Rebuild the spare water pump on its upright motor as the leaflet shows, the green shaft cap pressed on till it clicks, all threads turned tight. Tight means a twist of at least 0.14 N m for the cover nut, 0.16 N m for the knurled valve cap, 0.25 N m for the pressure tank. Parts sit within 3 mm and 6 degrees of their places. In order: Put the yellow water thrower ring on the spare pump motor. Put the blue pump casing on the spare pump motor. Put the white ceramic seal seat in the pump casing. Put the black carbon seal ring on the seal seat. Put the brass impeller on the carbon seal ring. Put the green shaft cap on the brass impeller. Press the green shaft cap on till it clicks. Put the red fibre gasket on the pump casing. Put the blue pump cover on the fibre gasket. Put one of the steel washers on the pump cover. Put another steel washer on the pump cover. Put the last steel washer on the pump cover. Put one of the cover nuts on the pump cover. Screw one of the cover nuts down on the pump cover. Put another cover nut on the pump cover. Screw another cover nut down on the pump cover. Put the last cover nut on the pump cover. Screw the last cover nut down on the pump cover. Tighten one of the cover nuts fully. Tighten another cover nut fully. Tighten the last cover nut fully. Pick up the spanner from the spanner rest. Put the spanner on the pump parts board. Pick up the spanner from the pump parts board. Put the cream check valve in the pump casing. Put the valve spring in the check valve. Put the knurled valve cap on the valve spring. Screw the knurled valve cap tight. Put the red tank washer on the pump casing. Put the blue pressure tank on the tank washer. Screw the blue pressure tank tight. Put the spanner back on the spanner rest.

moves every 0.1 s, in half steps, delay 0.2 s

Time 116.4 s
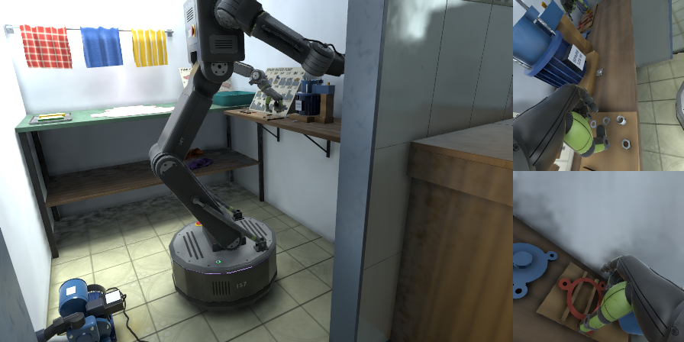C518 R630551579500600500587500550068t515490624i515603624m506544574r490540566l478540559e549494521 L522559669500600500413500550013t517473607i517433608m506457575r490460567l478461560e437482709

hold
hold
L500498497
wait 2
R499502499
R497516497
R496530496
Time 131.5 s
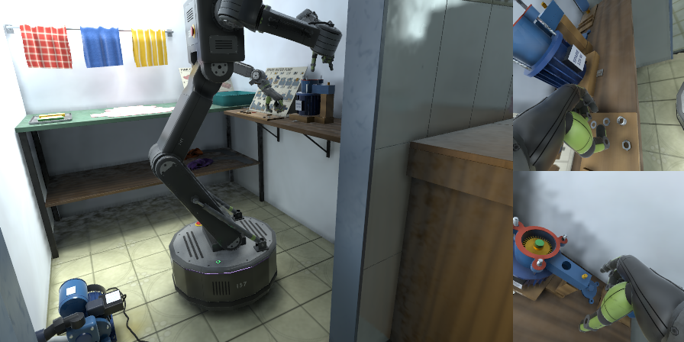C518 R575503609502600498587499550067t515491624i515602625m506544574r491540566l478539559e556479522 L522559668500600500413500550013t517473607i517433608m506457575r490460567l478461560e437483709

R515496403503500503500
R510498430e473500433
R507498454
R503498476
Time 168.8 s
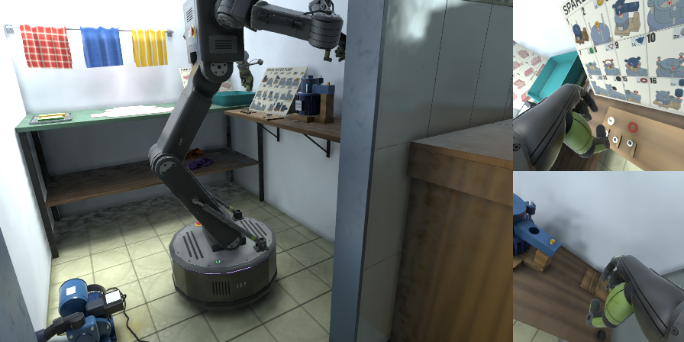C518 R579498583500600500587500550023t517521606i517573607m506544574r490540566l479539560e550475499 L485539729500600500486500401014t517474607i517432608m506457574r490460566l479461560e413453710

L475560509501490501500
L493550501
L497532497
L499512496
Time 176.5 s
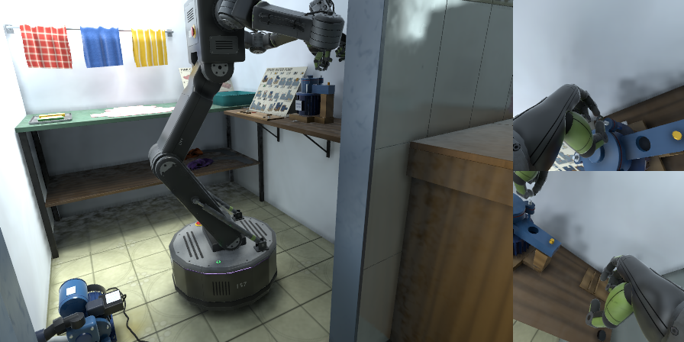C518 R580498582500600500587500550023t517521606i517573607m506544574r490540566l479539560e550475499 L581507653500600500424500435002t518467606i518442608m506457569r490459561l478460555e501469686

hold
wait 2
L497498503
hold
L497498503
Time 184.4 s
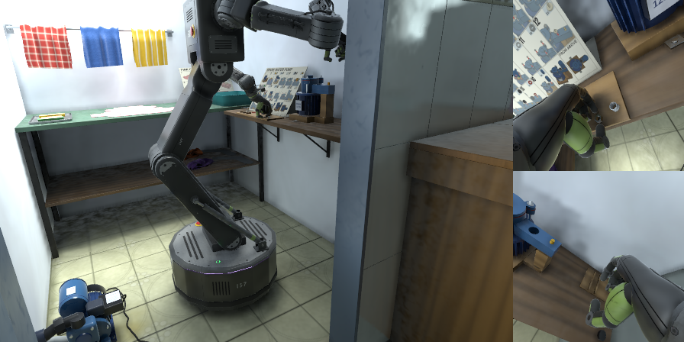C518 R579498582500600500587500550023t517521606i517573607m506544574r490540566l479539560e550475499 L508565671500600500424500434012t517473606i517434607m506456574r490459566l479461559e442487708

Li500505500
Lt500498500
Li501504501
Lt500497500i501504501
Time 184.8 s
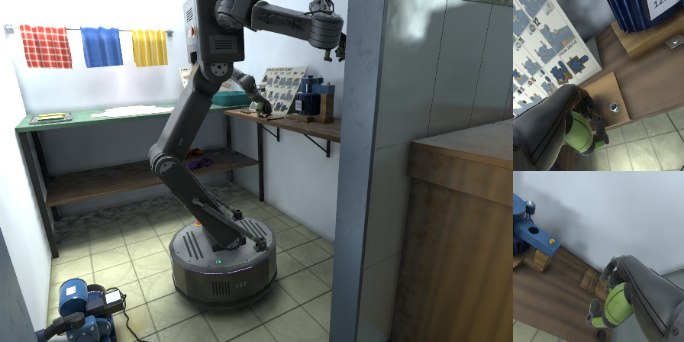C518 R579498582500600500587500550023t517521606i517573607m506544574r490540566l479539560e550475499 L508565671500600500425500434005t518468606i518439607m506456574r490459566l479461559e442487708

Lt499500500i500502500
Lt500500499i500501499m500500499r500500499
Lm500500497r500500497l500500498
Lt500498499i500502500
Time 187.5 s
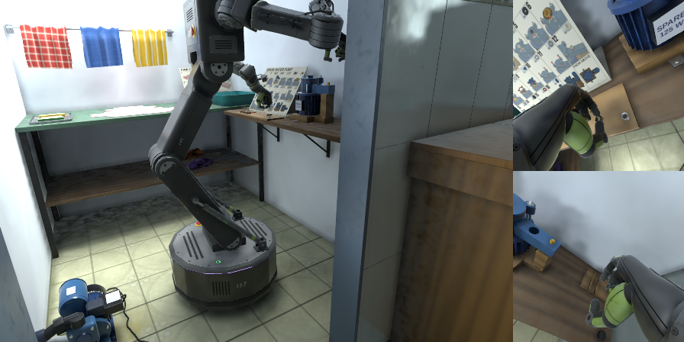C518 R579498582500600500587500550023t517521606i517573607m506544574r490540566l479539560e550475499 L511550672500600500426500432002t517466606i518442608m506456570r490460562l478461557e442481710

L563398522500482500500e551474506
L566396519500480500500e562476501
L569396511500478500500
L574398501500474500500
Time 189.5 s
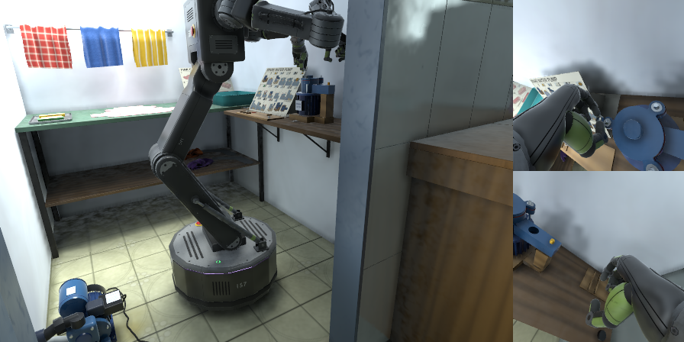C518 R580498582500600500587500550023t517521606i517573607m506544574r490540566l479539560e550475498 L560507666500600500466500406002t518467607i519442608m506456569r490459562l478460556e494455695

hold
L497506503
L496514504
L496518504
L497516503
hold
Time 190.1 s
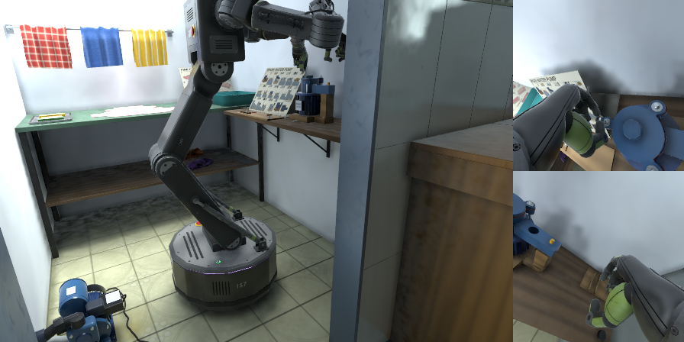C518 R579498582500600500587500550023t517521606i517573607m506544574r490540566l479539560e550475498 L559509667500600500466500406002t518467607i519442608m506456569r490459562l478460556e494456696

L497502500
hold
hold
hold
L497502500
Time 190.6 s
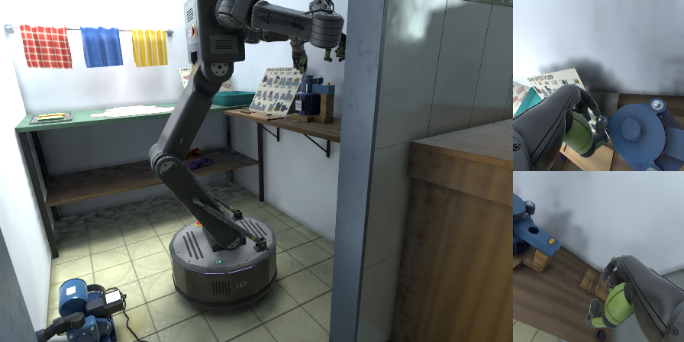C518 R579498582500600500587500550023t517521606i517573607m506544574r490540566l479539560e550475498 L559511667500600500466500406002t518467607i519442608m506456569r490459562l478460556e494457696

L496504498
L496508498
L497508500
L499506501
hold
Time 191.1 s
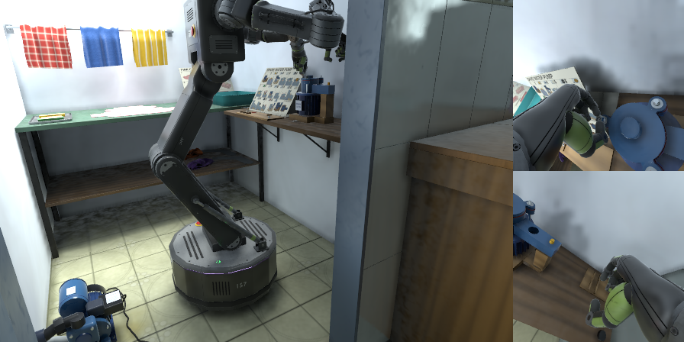C518 R579498582500600500587500550023t517521606i517573607m506544574r490540566l479539560e550475498 L559513667500600500466500406002t518467607i519442608m506456569r490459562l478460556e494458696

L497498500
hold
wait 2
L497500500500534500500t500499499i500501499
L499500501500566500500t500501500i500501500
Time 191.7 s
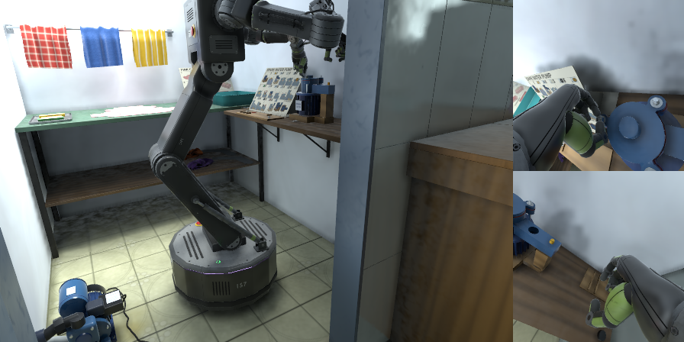C518 R580498582500600500587500550023t517521606i517573607m506544574r490540566l479539560e550475498 L559513667500600500466500406002t518467607i519443608m506456569r490459562l478460556e494458696

L499500501500580500500t500499500i500501500
L497500500500580500500
L499502499499580499500t500499500e441490536
L499502499499574499500
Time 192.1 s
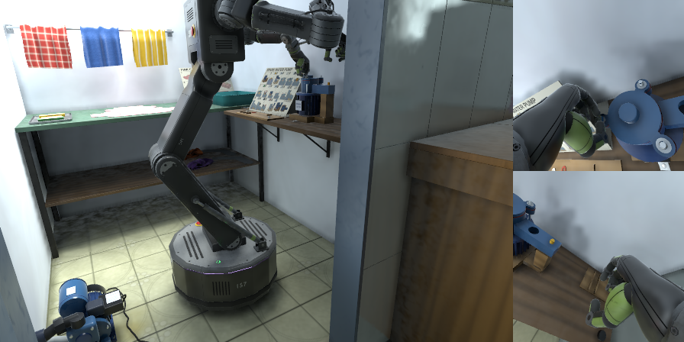C518 R579498582500600500587500550023t517521606i517573607m506544574r490540566l479539560e550475498 L559513667499600500423500436003t518467607i519442609m506456569r490459562l478460556e483457704

L497500500499548499500
hold
Li501503499
L497500497500500500500
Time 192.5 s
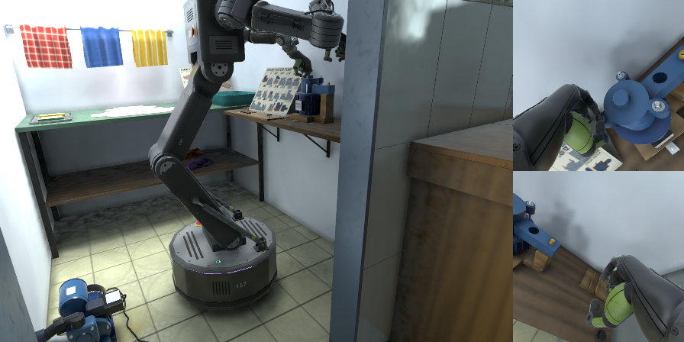C518 R579498582500600500587500550023t517521606i517573607m506544574r490540566l479539560e550475498 L559514667500600500405500468003t518467607i519441609m506456569r490459562l478460556e476456708

L497500497500506500500t499499500
L496500498500532500500
L497500500500562500500i500504499
L497500500500576500500i500504498
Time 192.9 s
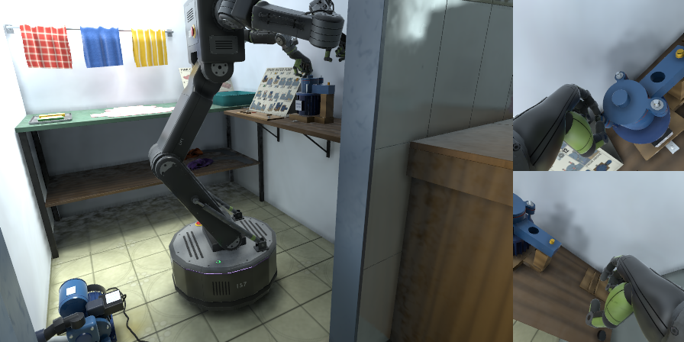C518 R580498582500600500587500550023t517521606i517573607m506544574r490540566l479539560e550475498 L559514667500600500403500477003t517467607i519442609m506456569r490459562l478460556e474456708

L499500501500578500500
L497500503500576500500t500499500
L496500501500574500500
L496500501499552499500t501498499i501505498e506504497
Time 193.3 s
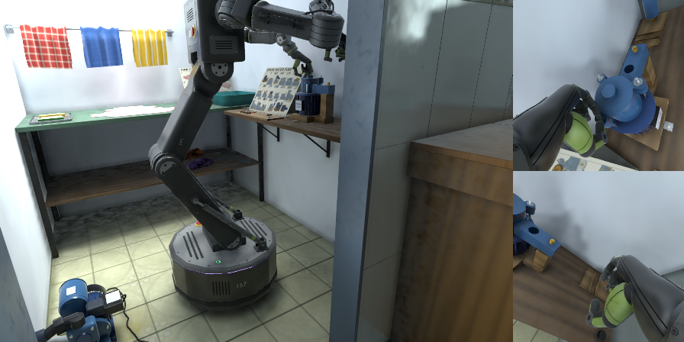C518 R579498582500600500587500550023t517521606i517573607m506544574r490540566l479539560e550475498 L560514667500600501405500532003t517467607i519442608m506456569r490459562l478460556e470456710

hold
hold
L496500501499502501500i500506498
hold
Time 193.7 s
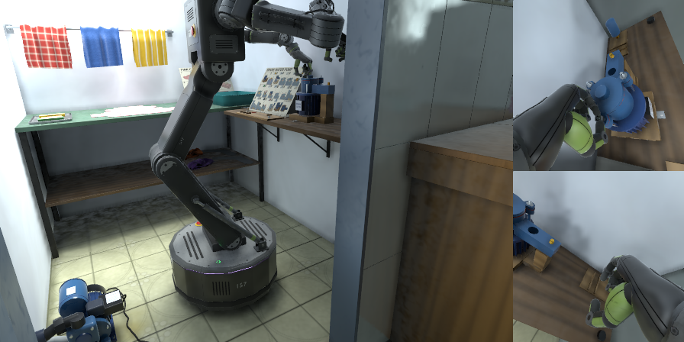C518 R580498582500600500587500550023t517521606i517573607m506544574r490540566l479539560e550474498 L560514667501600500415501553002t518466607i519442608m506456569r490459562l478460556e470456710

L496500501500500500500
hold
Lt500501499i501503497
Lt501506501i501499498
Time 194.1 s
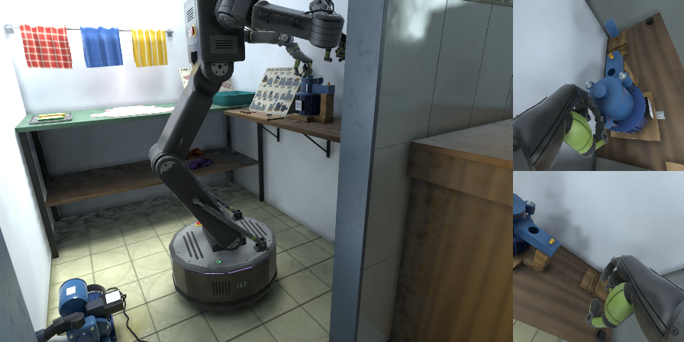C518 R580498582500600500587500550023t517521606i517573607m506544574r490540566l479539560e550475498 L560514667501600500415501553002t518467607i518442609m506457569r490459562l478460556e470456710

L497500503501502501500t501507501i501498498
L497500503501482501500t500505500i500497498
L497498500500452500500t499500499i500498499
L497498500500434500500i500498500
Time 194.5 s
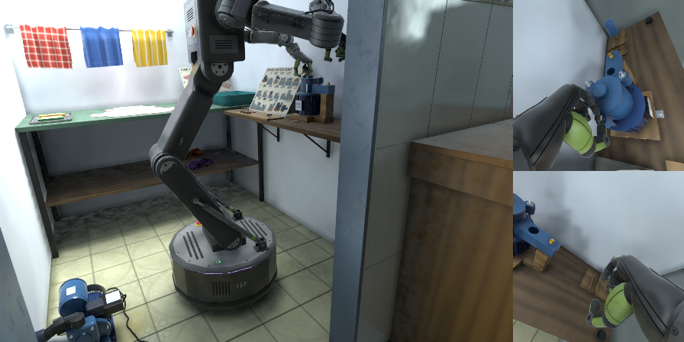C518 R579498582500600500587500550023t517521606i517573607m506544574r490540566l479539560e550474498 L560514667500600500413500549010t519473608i519440607m506457569r490459562l478460556e470456710

L496498498501428499500i500498501
L497496497501420499500i500499501
L499496499500416500500i499499501
L499498499500406500500i499498501m500500501
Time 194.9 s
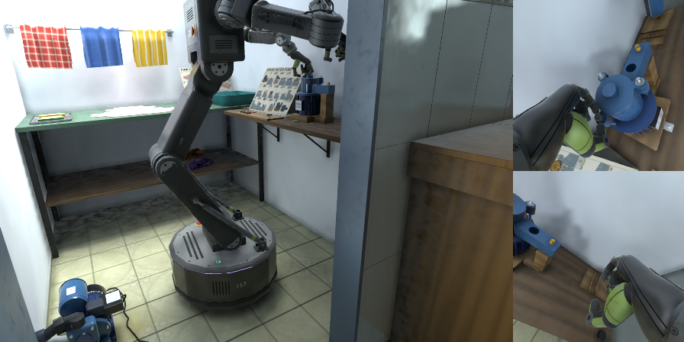C518 R579498582500600500587500550023t517521606i517573607m506544574r490540566l479539560e550475498 L559514667500600500400500499009t518471606i519437607m506457569r490459562l478460556e471455710

L497498497501392499500m500500503r500500502l500500502
L497496497501384499500m500500504
L496496496500382500500t500499500i500501500m500500504r500501504l501501504e591516437
L496498496501382501500t500495500i500505500e592500429
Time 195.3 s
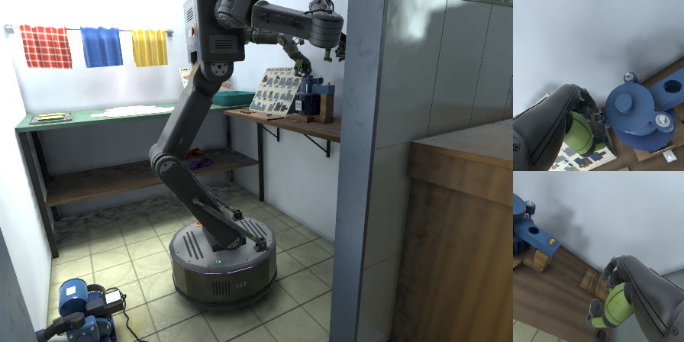C518 R579498582500600500587500550023t517521606i517573607m506544574r490540566l479539560e550475498 L559514667501600499428500431010t518471606i518435608m506457572r490459563l478460557e484458703

L496498496501382501500e586472425
L496496496501410501500i500505500e563464441
L496494498501454501500t500498500
L496498501500516503500t500501499i500502499l500500499
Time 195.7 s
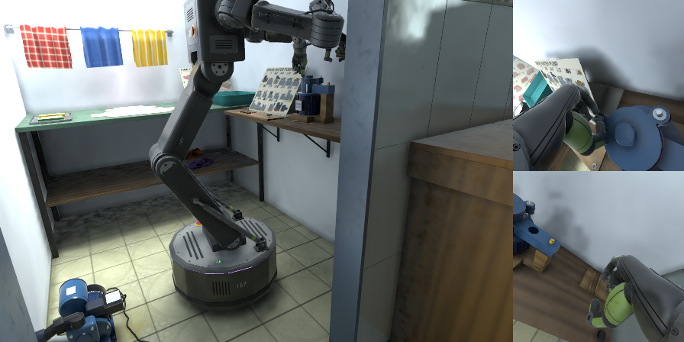C518 R580498582500600500587500550023t517521606i517573607m506544574r490540566l479539560e550475498 L559514666501600500499500400004t518467607i518440608m506457574r490460566l479461560e500454690

L497498503499574501500t500498498i501505497m500500497r500500498l500500497
L498498504499608501500t501495497i502507496r500500497e439478558
L497498503500618500500m500500497
L499498501500618500500t500493497i501507497m500500497r500500497l501499497e414488563
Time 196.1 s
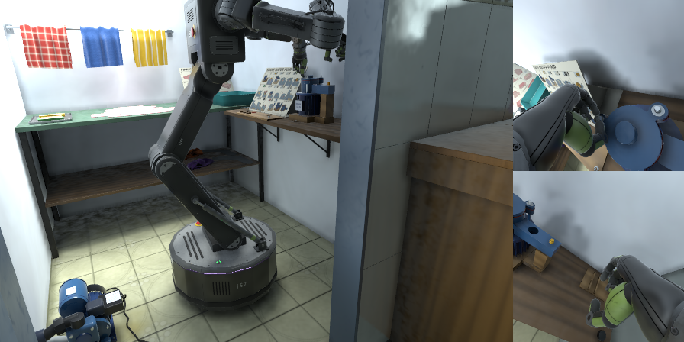C518 R579498582500600500587500550023t517521606i517573607m506544574r490540566l479539560e550475498 L559514667500600500459500409002t518467606i519442607m506457572r490460564l479461558e494451696

L499498501499618499500m500500497r500500497
L499500501499610499500m500500497
L499500501499594499500t500493497i501508497m500500497r500500497l500500498e442494528
L500498503500584500500m500500497l500500498
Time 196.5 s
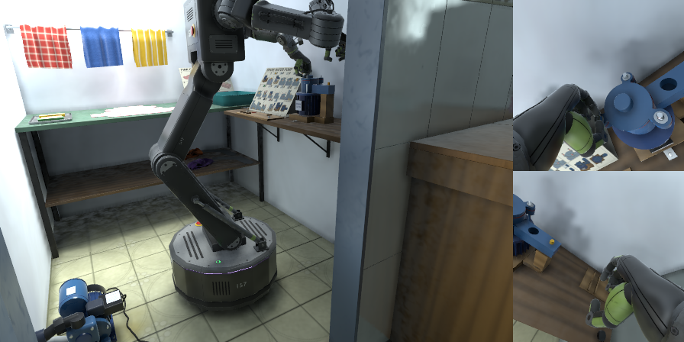C518 R579498582500600500587500550023t517521606i517573607m506544574r490540566l479539560e550475498 L559514667500600500404500470001t518465605i518442607m506457568r490460561l479460555e477450707

L499498501499578501500t500494498i501507497m500500497r500499497l500500498
L500500503497572500500t500495498m500500497l500499498
L500500503497568500500t500496498i501506497m500499498r499499498
L501498501499560499500t501497499i501504499r500500499
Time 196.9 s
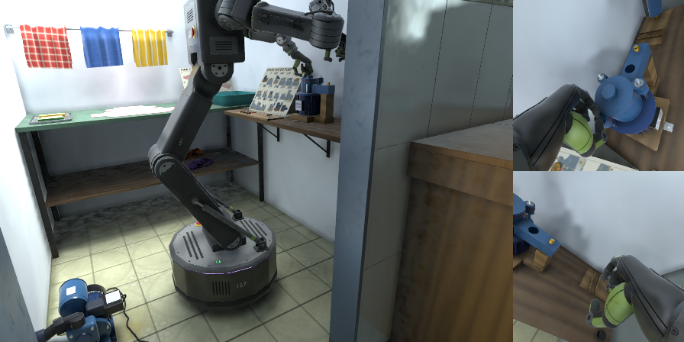C518 R580498582500600500587500550023t517521606i517573607m506544574r490540566l479539560e550475498 L560514666499600501404499528001t518465606i518442608m506457565r491459558l479459552e471449710

L500500503499536499500t500499500i500501500m500500501r500500501l500501501
L499500501499506499500t500501500i500498500l500501501
L497500503499472501500t499503500i499496500r500500501e500486500
L497500503499446501500t499505501i499496500
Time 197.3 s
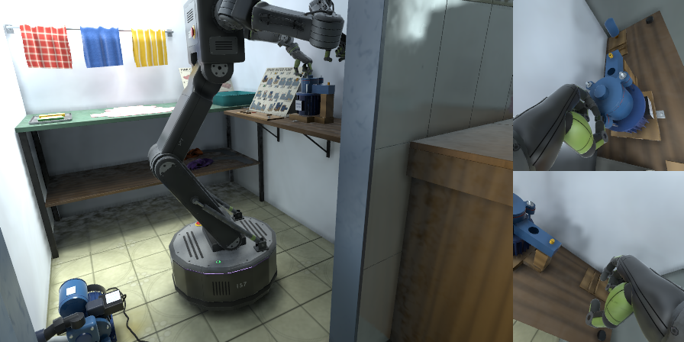C518 R579498582500600500587500550023t517521606i517573607m506544574r490540566l479539560e550475499 L560514667501600501415500553003t518466606i518441608m506456565r490459558l478460552e471451710

L497498500500436500500t500503500
L496500498500430500500i500497500m500500503r500500502l501500502
L497494497501422499500m500500506r500500503l501502503
L497496497501418499500m500500506r500500504l501502503
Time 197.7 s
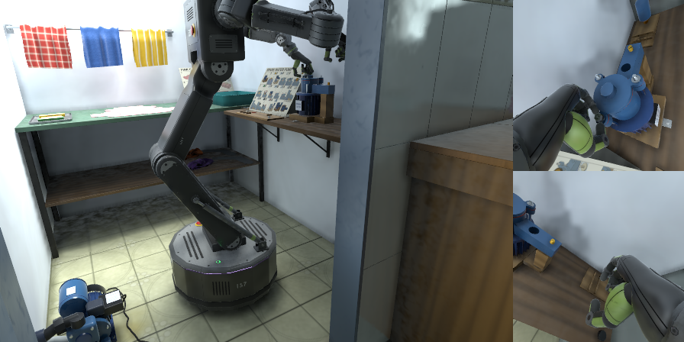C518 R579498582500600500587500550023t517521606i517573607m506544574r490540566l479539560e550474498 L559515667499600500401499511008t518470606i518437608m506456565r490459559l478460553e472448709

L497496497500408500500m500500506r499500504l500502503
L497498497500392500500l500500502
L497498497501384499500r500500502l500500502e587506447
L497498497501382499500t500498500i500503499m500500501r500500503l500499503
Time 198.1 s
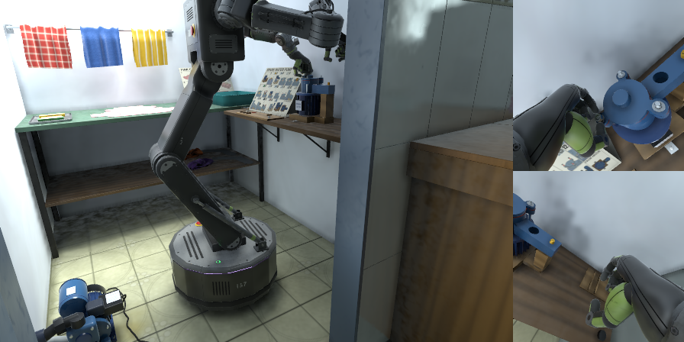C518 R579498582500600500587500550023t517521606i517573607m506544574r490540566l479539560e550474498 L559514667500600499416499446009t518470606i518435608m506457573r490459563l479462557e481450705

L496496496501380501500t500495500i501506499
L496494493500382503500t500497501e582496424
L496498496500414503500t500501500i500500499e559474440
L499496499501460501500t500499499i500501499m500500499r500500499l500500499
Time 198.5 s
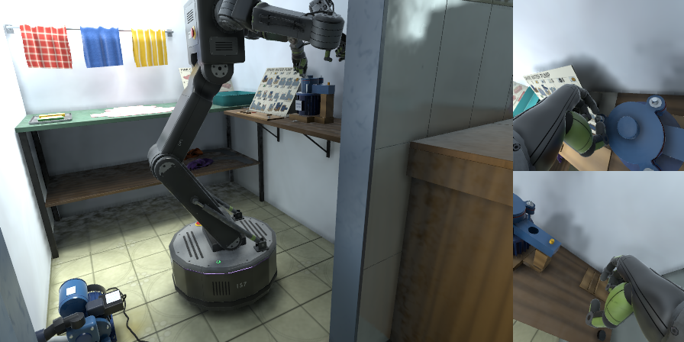C518 R579498582500600500587500550023t517521606i517573607m506544574r490540566l479539560e550475499 L559514666500600500487500401004t518467606i519440608m506457574r490459566l479461560e499451691

L497500500500522500500t500495497i500505498m500500497r500500497l501500497e493484507
L497498503500580500500t501492496i501507497
L496498504499610501500m500500497r500500497l501499497
L496498504499618501500t500493497i501506497m500500497r500500497l501500497
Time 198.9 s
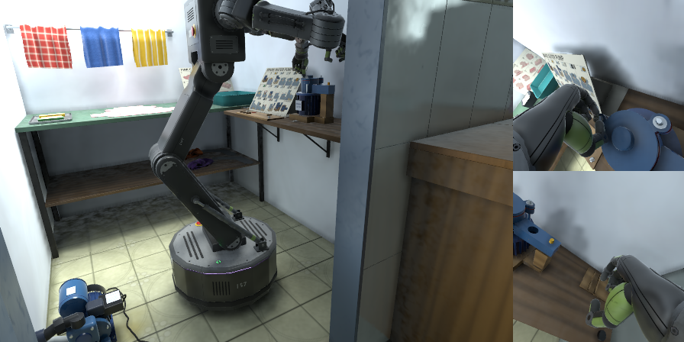C518 R580498582500600500587500550023t517521606i517573607m506544574r490540566l479539560e550475498 L560514666500600500477500403002t518466605i518441607m507457571r490459564l479461558e498446692

L498498504500618500500i501506498m500500497
L500500503500618500500m500500497r500500497l500500498e413496556
L500500503500608500500t500493497m500500497r500500497l500500498
L500500503499594499500
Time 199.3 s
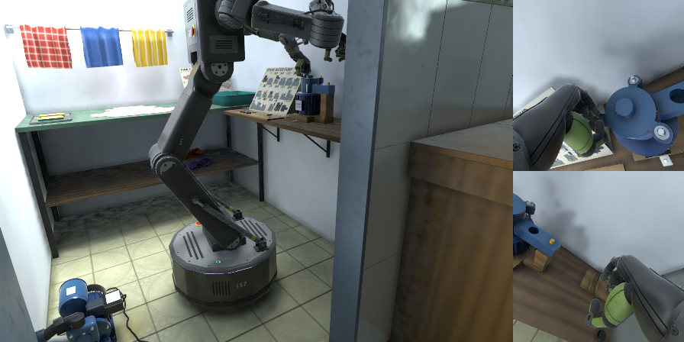C518 R579498582500600500587500550023t517521606i517573607m506544574r490540566l479539560e550475498 L559514666499600500411499454002t518465606i518441607m507457568r490459561l479461555e481445705

L500500503499584499500m500500497r500499497l500499498
L500500503499576499500e478494509
L501500504499568499500
L501500504499564499500m500499498r500499499l500499499
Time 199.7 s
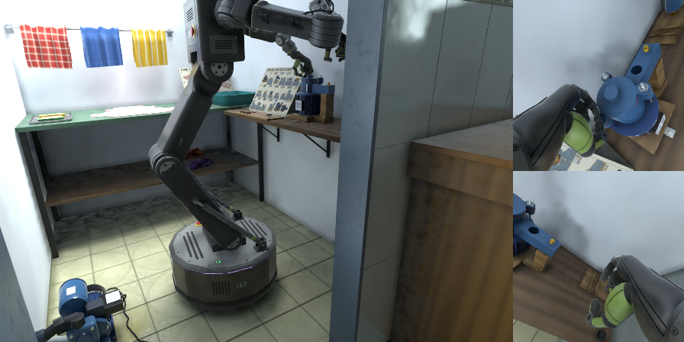C518 R579498582500600500587500550023t517521606i517573607m506544574r490540566l479539560e550475498 L559514666500600500403500523001t518465606i518441607m507457564r490459557l479460552e472444709

L503500503499558499500
L503500503499536499500
Lt500493497i501507497m500499500r499499499l500499499
hold
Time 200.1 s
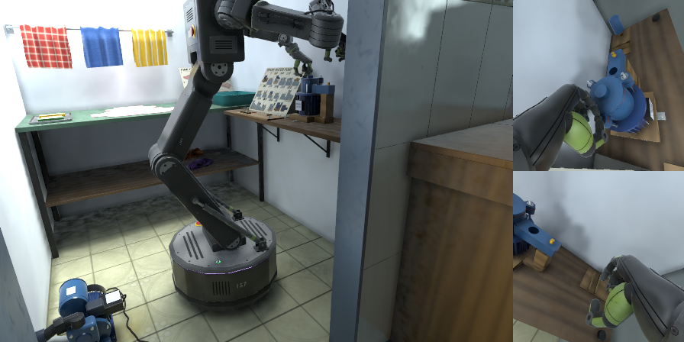C518 R579498582500600500587500550023t517521606i517573607m506544574r490540566l479539560e550475498 L560514666501600500415500553001t518465606i518442607m507456563r490458557l478459551e472447709

hold
L500500503500500500500t500495498i501505498
Lt500498499i500501499
L498500504500478503500t500501500i500499500
L498500504500452503500t500504500i500496500e497482500
L497500500500438500500t500505501e501492499
